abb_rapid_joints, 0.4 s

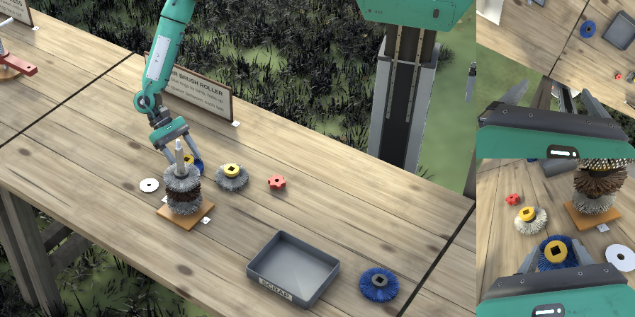R joints 18 69 -68 61 -12 53 -132, 426 -550 43, 38 70 -61, 88 -48 0, 66. L joints 96 57 -84 122 99 -98 66, 475 249 486, 0 0 -100, 0 -100 0, 110. Torso joints 854. Camera 1862 149 1518, -69 -26 -68, -32 95 -3
T_ROB_R: MoveAbsJ [18.1,68.7,-68.3,60.9,-12.1,53.5,-131.8], vmax, fine, tool0;
T_ROB_R: g_MoveTo 66.3;
T_ROB_L: MoveAbsJ [96.3,57.1,-83.8,121.9,99.0,-97.9,65.6], vmax, fine, tool0;
T_ROB_L: g_MoveTo 110.0;
Set_torso [854.2];

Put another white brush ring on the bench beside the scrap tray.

T_ROB_R: MoveAbsJ [17.7,71.7,-67.7,64.5,-11.8,52.6,-131.2], vmax, fine, tool0;
T_ROB_R: g_MoveTo 106.3;
T_ROB_L: MoveAbsJ [96.3,57.2,-83.8,122.0,99.0,-97.8,65.6], vmax, fine, tool0;
